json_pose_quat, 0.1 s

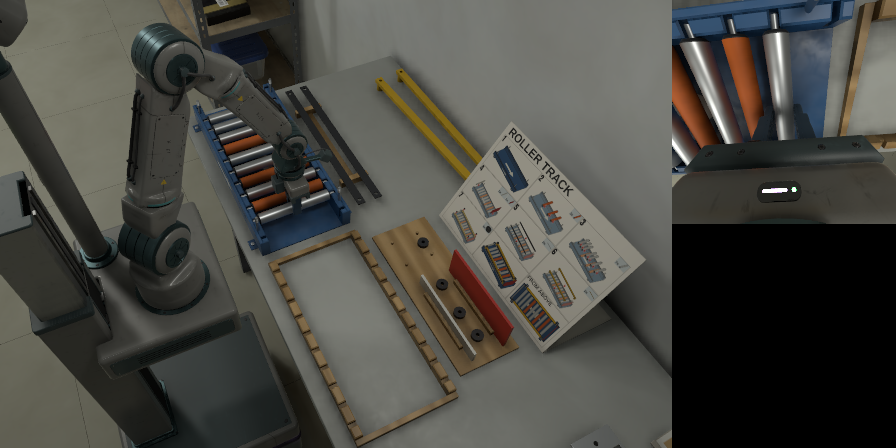R 392 96 854, 0 0 -100, 2 -100 0, 27. Base. Camera 110 -785 1967, 25 56 -79, 91 -41 0
{"arm": {"position": [0.392, 0.096, 0.854], "rotation": [0.000, 1.000, 0.008, 0.001], "gripper": 0.027}, "base": [0.000, 0.000, 0.000]}

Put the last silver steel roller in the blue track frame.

{"arm": {"position": [0.392, 0.096, 0.853], "gripper": 0.014}}
